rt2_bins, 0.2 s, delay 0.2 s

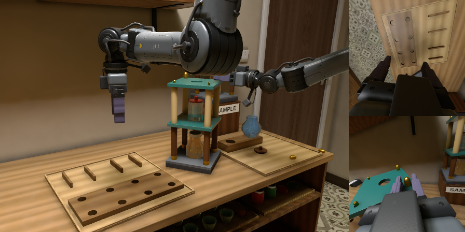R 459 -111 1150, 95 31 0, 31 -95 0, 27. L 387 333 1073, 0 0 -100, 96 -28 0, 85. Base. Camera -375 615 1292, 82 -51 -27, -53 -85 1

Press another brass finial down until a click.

0 129 129 139 128 128 128 181 128 128 128 128 128 128 25 128 128 128
